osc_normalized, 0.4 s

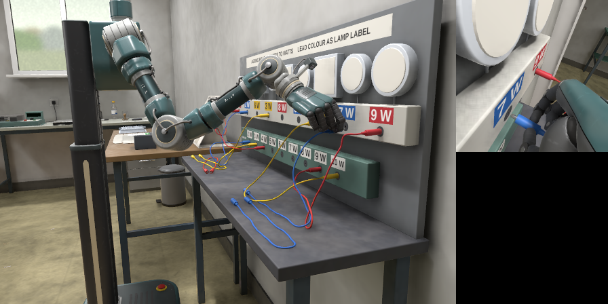R 554 -550 978, 44 -6 -90, 13 -98 13, 1, tips 19 34 106, 18 56 108, 6 45 63, -10 43 56, -22 42 51. Base. Camera 124 -1269 1085, 22 96 -18, 97 -23 -3

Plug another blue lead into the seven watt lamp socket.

[0.037, 0.003, 0.011, 0.001, -0.001, -0.008, 1.00, 0.000, 0.000, 0.000, 0.000, 0.000, 0.000, 0.000, 0.000, 0.000, 0.000, 0.000, 0.000, 0.000, 0.000, 0.000, -0.001, 0.000, -0.002]
